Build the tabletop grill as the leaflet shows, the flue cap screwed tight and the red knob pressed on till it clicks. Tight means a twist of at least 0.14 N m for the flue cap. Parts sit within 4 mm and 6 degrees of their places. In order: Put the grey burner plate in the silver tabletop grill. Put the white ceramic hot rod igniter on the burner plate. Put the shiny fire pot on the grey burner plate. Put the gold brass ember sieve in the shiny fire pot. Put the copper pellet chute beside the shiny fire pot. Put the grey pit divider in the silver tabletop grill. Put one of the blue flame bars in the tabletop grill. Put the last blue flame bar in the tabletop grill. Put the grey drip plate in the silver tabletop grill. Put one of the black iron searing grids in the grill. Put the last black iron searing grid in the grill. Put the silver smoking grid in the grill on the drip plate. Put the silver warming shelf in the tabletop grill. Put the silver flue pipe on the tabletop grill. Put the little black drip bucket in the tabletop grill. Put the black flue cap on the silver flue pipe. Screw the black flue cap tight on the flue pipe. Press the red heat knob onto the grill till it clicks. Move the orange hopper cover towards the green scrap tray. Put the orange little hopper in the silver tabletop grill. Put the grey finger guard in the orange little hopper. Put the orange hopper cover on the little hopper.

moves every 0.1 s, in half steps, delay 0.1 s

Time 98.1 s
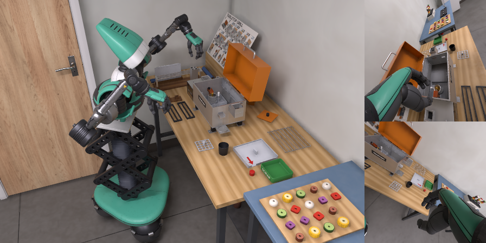C536 R474724572500600500597500523034t515522625i524571625m507571625r490540566l479539559e392732545 L514732732500600500423500564026t515474624i523433626m506433625r490460566l478461560e444734795

L446534591500518500500e345458511
L447534593500516500500
L450536594500516500500
L452538593501516502500
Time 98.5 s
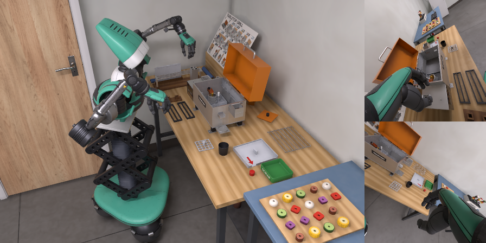C536 R474724572500600500597500523034t515522625i524571625m507571625r490540566l479539559e392732545 L504739748501600500431500572026t515474624i523433626m506433625r490460566l478461560e420728796

L449538592501516502500
L448538591501518502500
L448536591500518500500
L448536591501516502500
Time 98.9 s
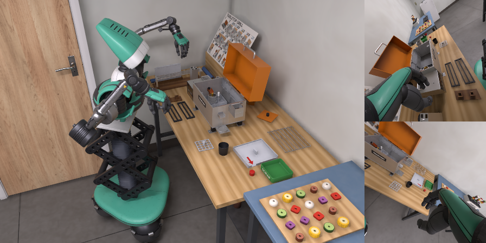C536 R474724572500600500597500523034t515522625i524571625m507571625r490540566l479539559e392732545 L492748770501600500442500581026t515474624i523433626m506433625r490460566l478461560e401729792

L449538592501516502500
L451538591501518502500
L451538591501518502500
L450538590503518501500
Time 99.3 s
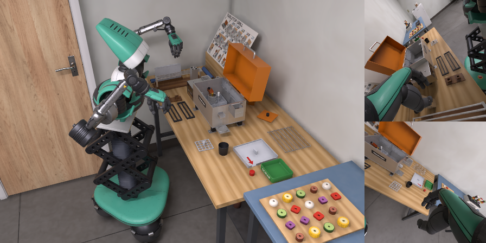C536 R474724572500600500597500523034t515522625i524571625m507571625r490540566l479539559e392732545 L483755786501600499450501587026t515474624i523433626m506433625r490460566l478461560e397730790

L451540587503516501500
L453542583503516501500
L459552573501514502500
L468558560501512502500
